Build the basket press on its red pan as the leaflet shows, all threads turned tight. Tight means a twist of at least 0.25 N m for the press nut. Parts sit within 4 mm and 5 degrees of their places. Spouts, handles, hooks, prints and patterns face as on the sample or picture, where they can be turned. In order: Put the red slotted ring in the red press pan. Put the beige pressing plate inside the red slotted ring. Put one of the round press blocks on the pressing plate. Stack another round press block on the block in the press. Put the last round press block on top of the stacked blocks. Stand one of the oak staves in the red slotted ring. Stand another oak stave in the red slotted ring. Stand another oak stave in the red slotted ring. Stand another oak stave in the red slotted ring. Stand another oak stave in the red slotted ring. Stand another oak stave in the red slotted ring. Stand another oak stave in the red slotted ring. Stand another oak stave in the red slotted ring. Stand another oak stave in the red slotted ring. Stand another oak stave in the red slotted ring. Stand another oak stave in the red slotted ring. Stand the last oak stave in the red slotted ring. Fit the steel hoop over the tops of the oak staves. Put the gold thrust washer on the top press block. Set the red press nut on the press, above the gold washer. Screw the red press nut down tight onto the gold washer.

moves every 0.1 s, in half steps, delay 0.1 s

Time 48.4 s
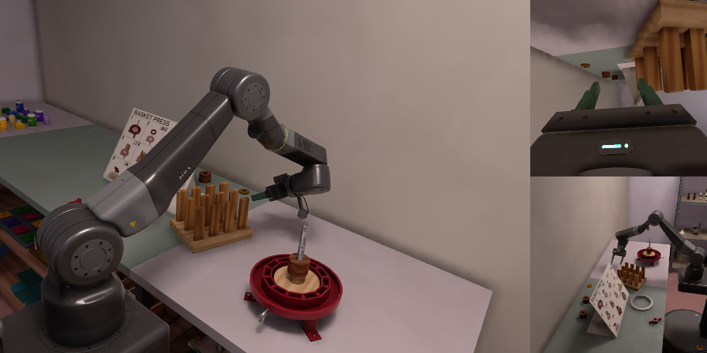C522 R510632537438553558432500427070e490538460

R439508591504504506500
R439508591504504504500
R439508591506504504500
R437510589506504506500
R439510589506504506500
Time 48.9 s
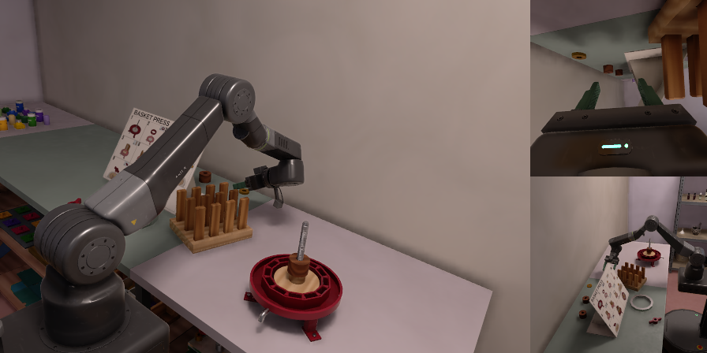C522 R494635562438548562430500429070e483544472

R439510591504504504500
R437510589504502504500
R437508589506502504500
R439510589506504504500
R439508589504504506500
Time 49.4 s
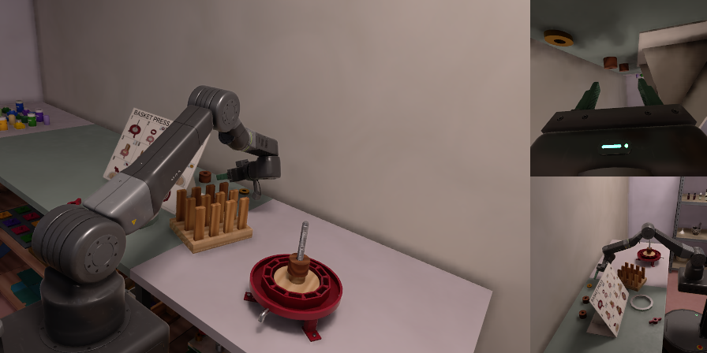C522 R478638587437543565428500430070e475553485

R437508587504504506500
R441510585504504504500
R446512577504502502500
R455514564504502502500
R468514547
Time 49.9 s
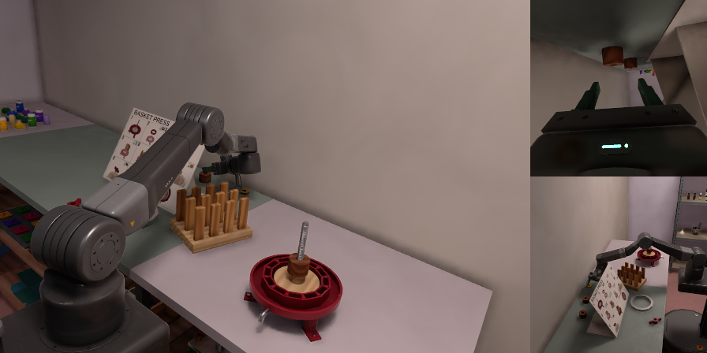C522 R462642609437539568427500432070e465567496

R482514526
R491510511
hold
hold
hold
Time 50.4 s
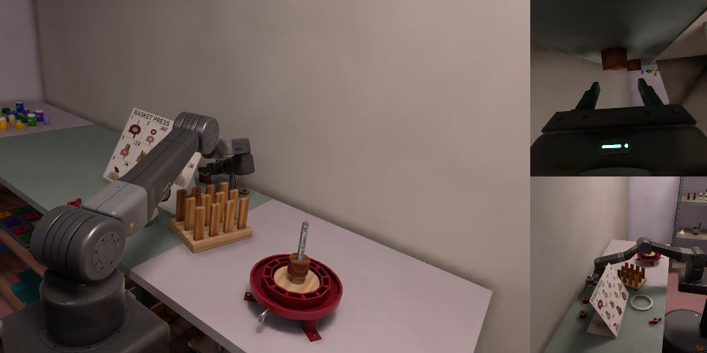C522 R458645615438538568426500433070e462574500

hold
hold
R502498496
R504496496
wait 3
R500506502
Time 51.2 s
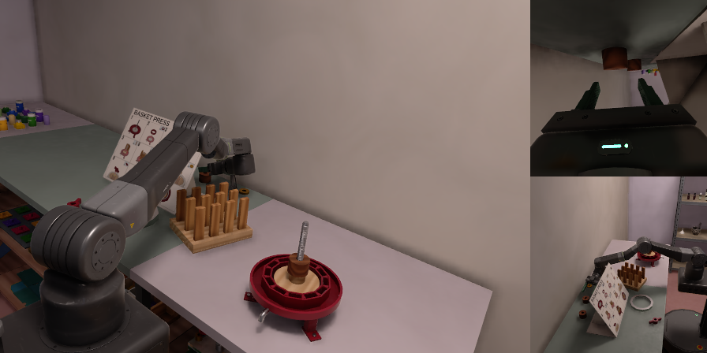C522 R459645615438538568426500433070e462574499

R497516508
R491530515
R485536519
R483536517
R485526513500500500460
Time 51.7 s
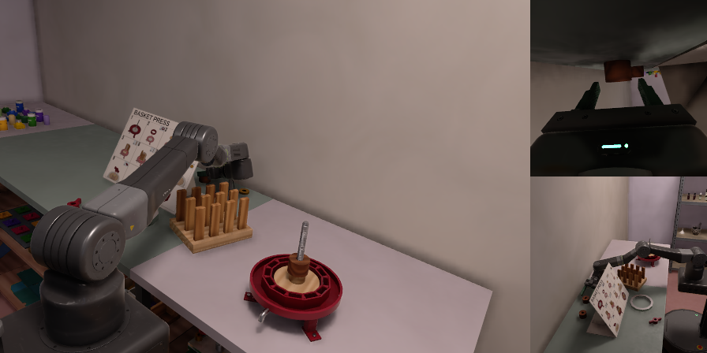C522 R457651618438538568426500433070e462581502

R491518507500500500460
R494512504500500500460
R498506502
R498500498502500500460
R500498496502500500490
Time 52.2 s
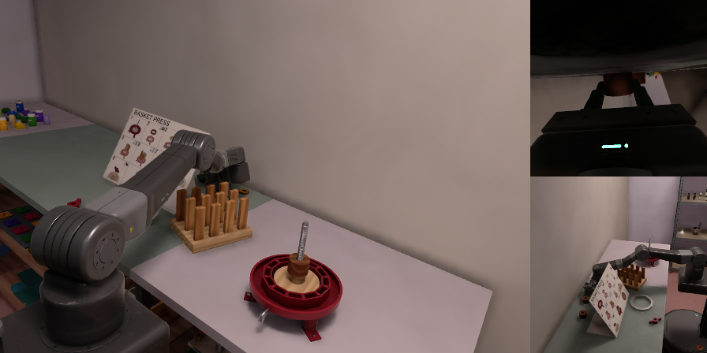C522 R455656621437538568426500432049e460588503

R500500496500500500490
R502500498500500500490
hold
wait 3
R500486496
R502470494
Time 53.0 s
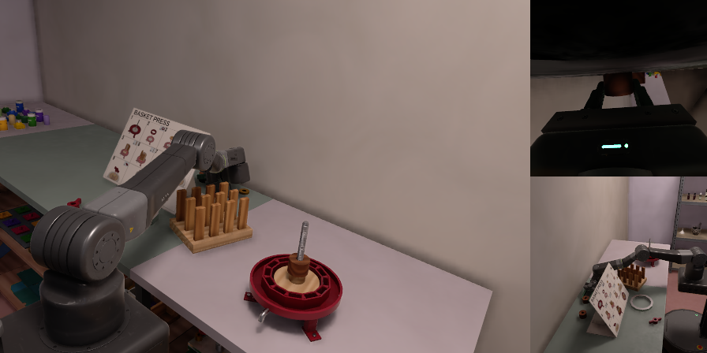C522 R455656621437537568426500432049e460588503

R511440485
R522422472
R538418451
R549426434500500500500
R560438423
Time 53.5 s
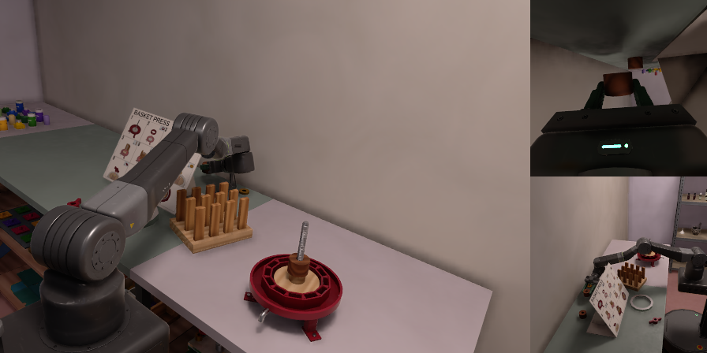C522 R459641615438537569426500433049e462572499

R562448417500500500500
R565460413500502500500
R567464412
R567470412
R567472410
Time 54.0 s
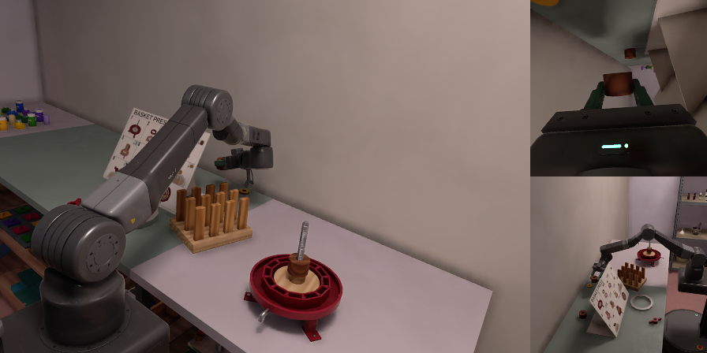C522 R476629594439537570425501434049e471552486

R565472409
R563472407500502500500
R559474405
R556474403
R554474403498500500500
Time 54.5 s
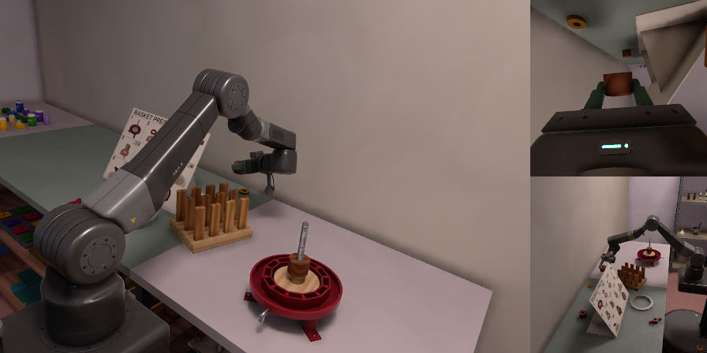C522 R493622570440537571424501435049e480540472

R552472402
R548472400500502500500
R546474400
R542474398
R540472398500500500500
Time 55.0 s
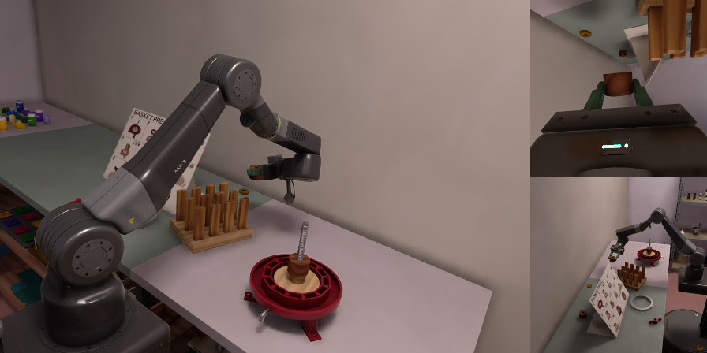C522 R507615543441537571423500436049e485531457

R538472397
R536474397500502500500
R534474395
R532474395
R530474393
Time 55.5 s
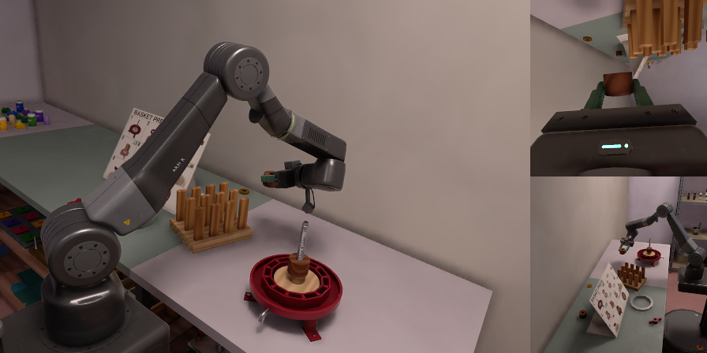C522 R517608516442537572422500437049e488523441

R528472395500500500500
R526472394
R524474394500502500500
R523474392
R521474392
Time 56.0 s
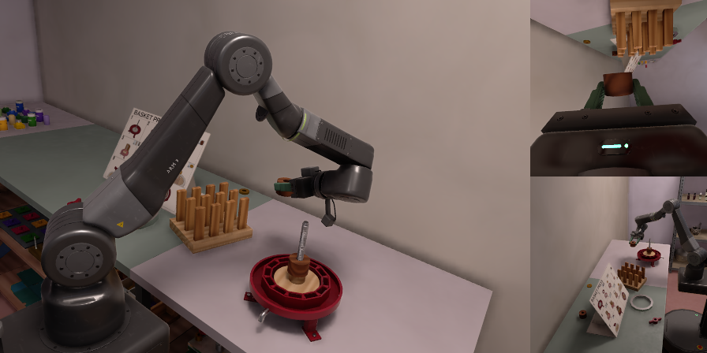C522 R525601487442537573422500438049e489518426

R517474392498500500500
R516474394
R516474394500500500500
R516478398
R511486413500500500500
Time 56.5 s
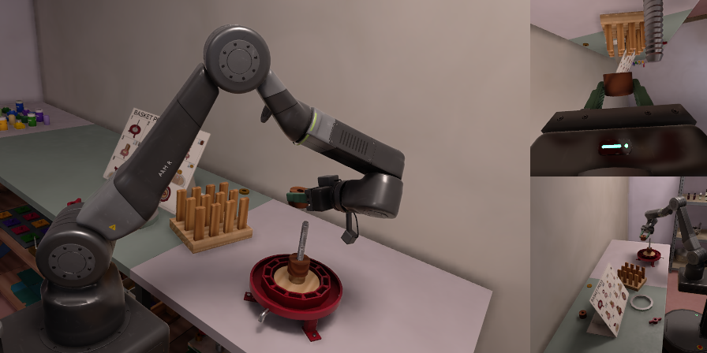C522 R531595459443537573421500439049e489515412

R509492431
R504500456
R502506474
R499506490
hold
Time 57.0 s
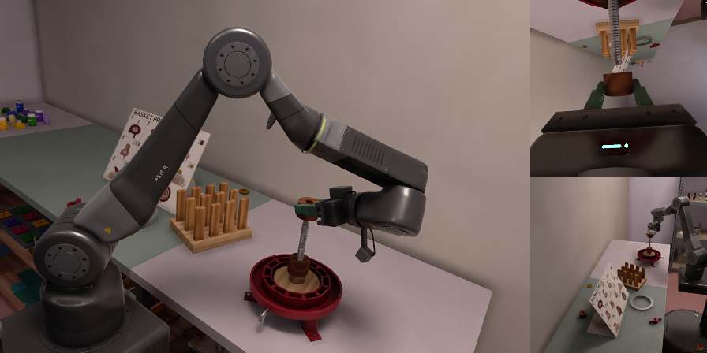C522 R533593443443537573421500439049e491516405

hold
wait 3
R494498500
R494498502
hold
hold
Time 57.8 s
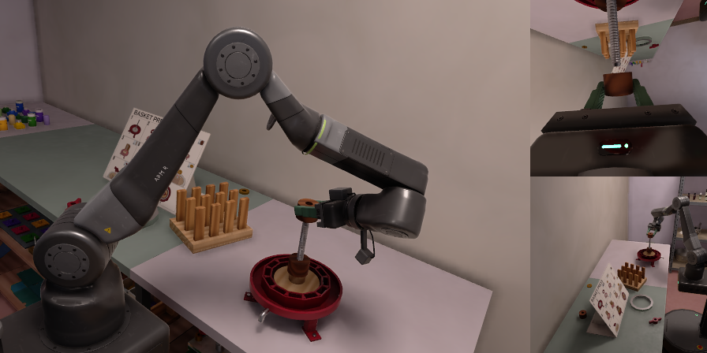C522 R533594442443537573421500439049e491516405

hold
R496506498500502500500
R496514498498502500500
R498518498
R498522500
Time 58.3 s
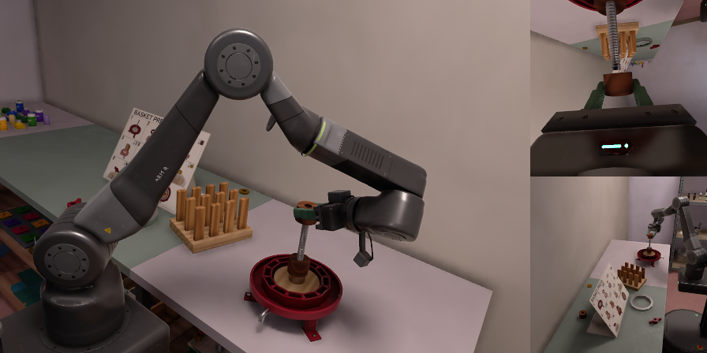C522 R533596442444538573420499439049e491516405

R498530500
R498542500
R498554500
R498562500500500498500
R496564500
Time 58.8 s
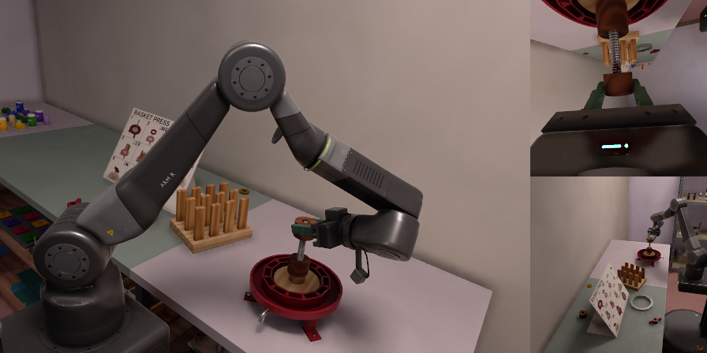C522 R533607442444538574420499439049e496520405

R496562500
R498550500
R498536500
R498524498
R496516498
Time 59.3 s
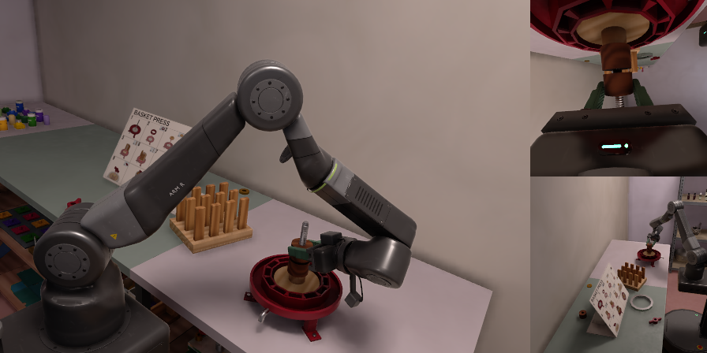C522 R533621442444538573421500439049e504527406

hold
R498504500
hold
hold
R498498500
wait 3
R498498500500500500521
hold
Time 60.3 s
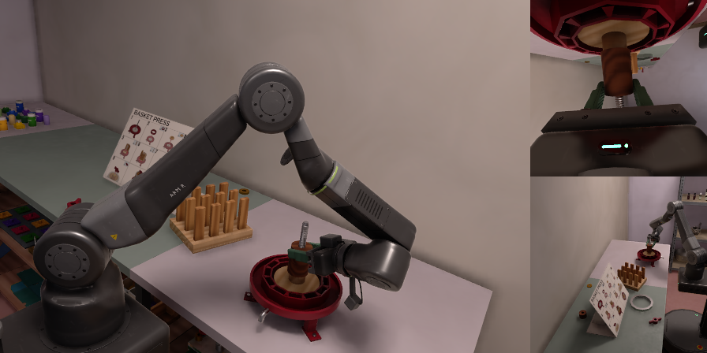C522 R533622442444538573420500439049e504528406

hold
hold
R496496500
R496486500
R496472500500500498500
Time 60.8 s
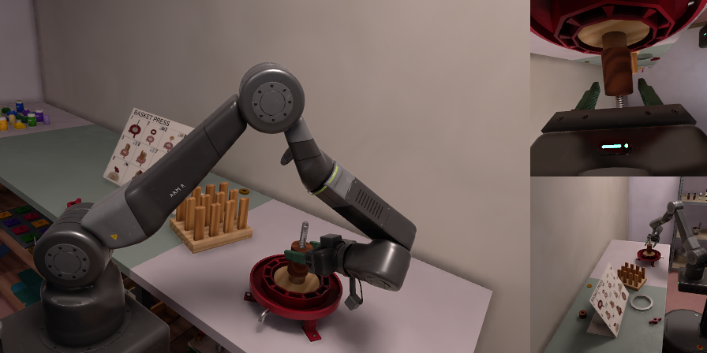C522 R533621442444538573420500439070e504528406

R496454500502498494500
R494444502501496486500
R492448505500492476500
R491456507501488468500
R489464511503486466500
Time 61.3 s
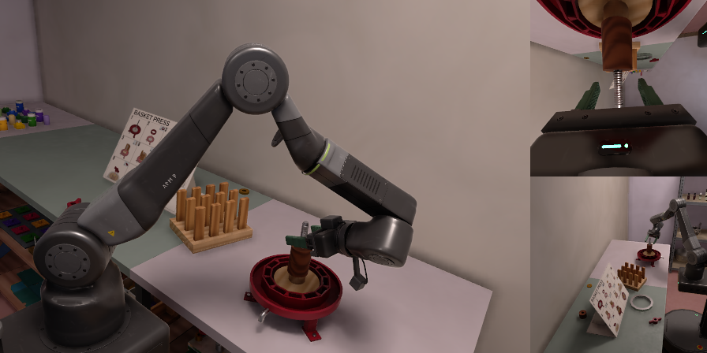C522 R533610443446543572423508437070e496520406

R487470513501484464500
R485474515501484464500
R481478520501482464500
R480482522499482466500
R478486524497480466500
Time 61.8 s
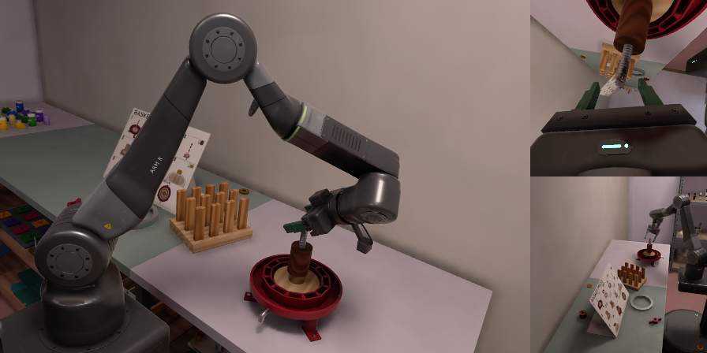C522 R530603447453559565439532427070e483511409

R476490524499480466500
R476494526499480468500
R476498526497478468500
R480500530495476468500
R484500531495476468500
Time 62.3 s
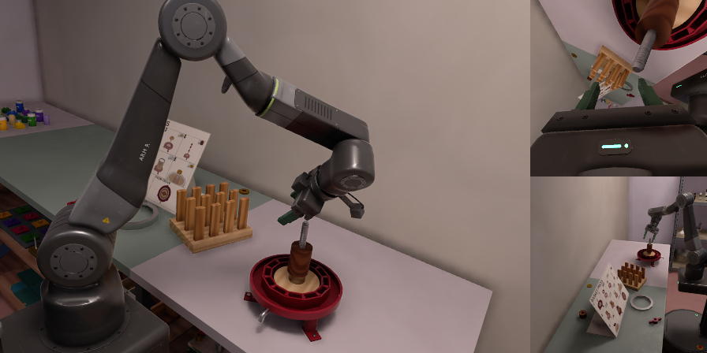C522 R524601453461573556466545418070e470504413

R489498533496476470500
R493498533496476470500
R499498534494474470500
R503498536494474472500
R505498536494474472500
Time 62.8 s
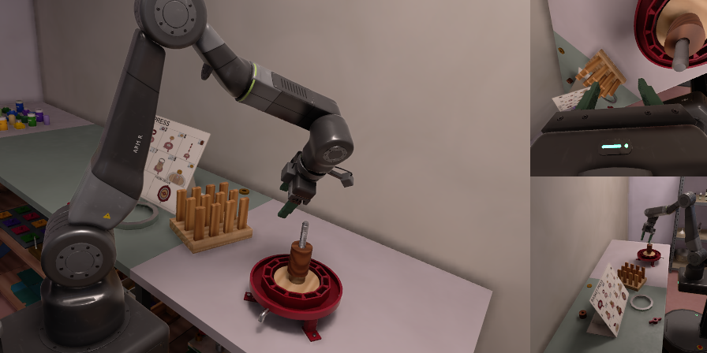C522 R522601462472585545499546411070e461501417

R505498534492472473500
R507498534490472475500
R509498533490472475500
R511498533490472475500
R511496533490470477500
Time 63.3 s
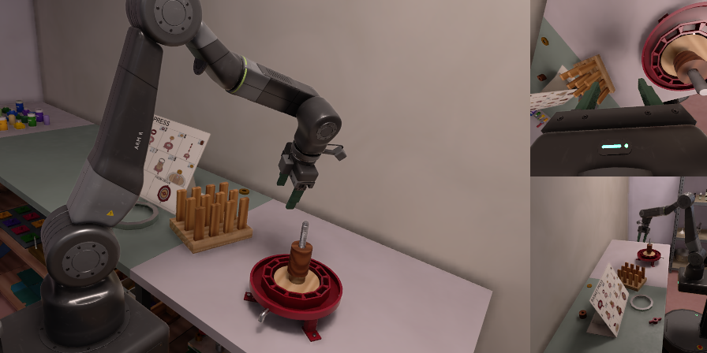C522 R524601471483593532532535412070e458501422

R513496533488470479500
R513498531488470479500
R513498531488470479500
R513496531486470479500
R515496531484470481500
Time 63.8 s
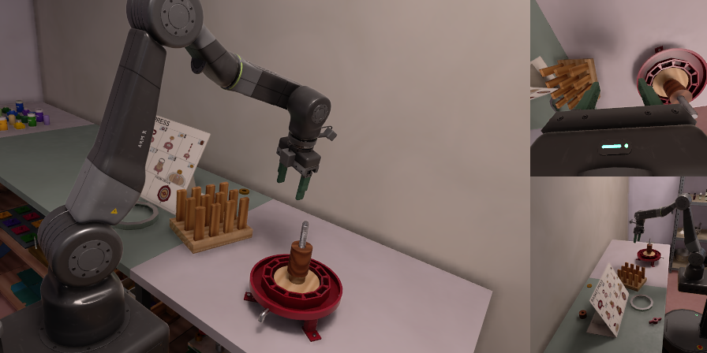C522 R528600480496598518561517423070e457502428

R515496531484470481500
R516496531483470483500
R516494529483468483500
R516496529483468485500
R515494531481470485500
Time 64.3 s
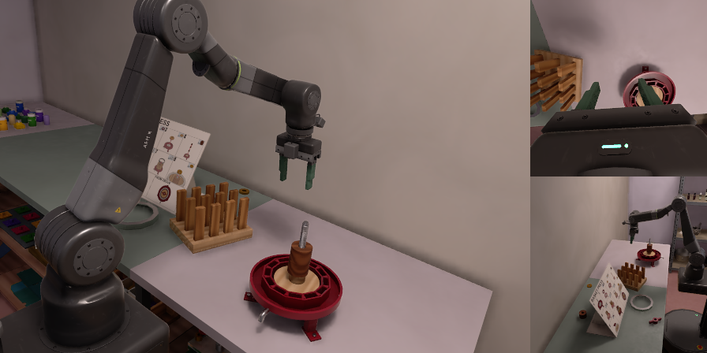C522 R533600489509600504582495442070e458505436

R516494531481470485500
R516494531479470488500
R516496527479470488500
R516496529477470490500
R518494529477470490500
